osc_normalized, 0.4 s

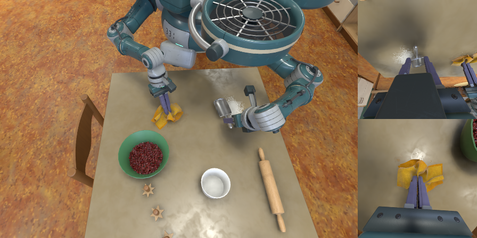R 302 106 600, 9 30 -95, 96 -26 1, 3. L 192 330 647, -27 -41 -87, 83 -56 0, 36. Camera 580 422 1249, -37 -34 -86, -67 74 0

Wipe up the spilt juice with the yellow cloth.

[-0.063, -0.035, 0.000, 0.000, 0.000, 0.000, 1.00, 0.000, 0.000, 0.000, 0.000, 0.000, 0.000, 0.10]
